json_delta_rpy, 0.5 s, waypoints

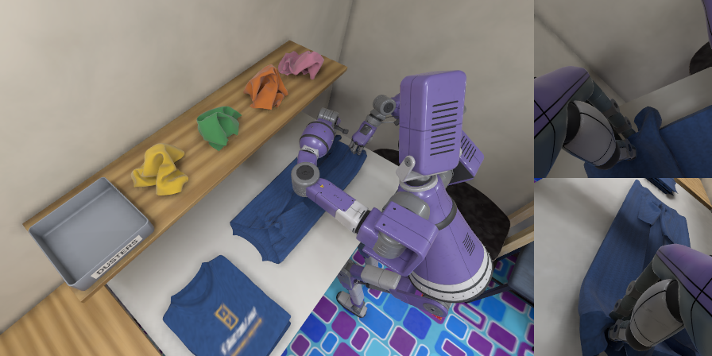R 360 -205 855, 0 0 -100, 10 99 0, 1, tips 14 34 125, 21 49 125, 4 51 127, -13 47 122. L 504 -209 855, 0 -1 -100, -22 98 -1, 1, tips 14 -37 125, 21 -54 126, 4 -52 126, -13 -48 122. Base. Camera 163 658 1826, 36 -43 -83, -77 -64 0

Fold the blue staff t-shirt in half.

{"right": {"position": {"x": -0.5, "y": 28.6, "z": 40.3}, "thumb": {"thumb_x": 7.4, "thumb_y": 46.5, "thumb_z": -26.0}, "index": {"index_x": -3.3, "index_y": -27.0, "index_z": -15.0}, "middle": {"middle_x": 0.8, "middle_y": -16.0, "middle_z": -8.9}, "ring": {"ring_x": 0.1, "ring_y": -0.6, "ring_z": -0.3}}, "left": {"position": {"x": 0.5, "y": 30.4, "z": 40.1}, "rotation": {"roll": 0.5, "pitch": -0.1, "yaw": 0.7}, "grip": 0.00, "thumb": {"thumb_x": 7.0, "thumb_y": -44.3, "thumb_z": -25.9}, "index": {"index_x": -2.9, "index_y": 28.4, "index_z": -15.1}, "middle": {"middle_x": 1.0, "middle_y": 14.4, "middle_z": -8.2}, "ring": {"ring_x": 0.4, "ring_y": 0.2, "ring_z": -0.1}}}
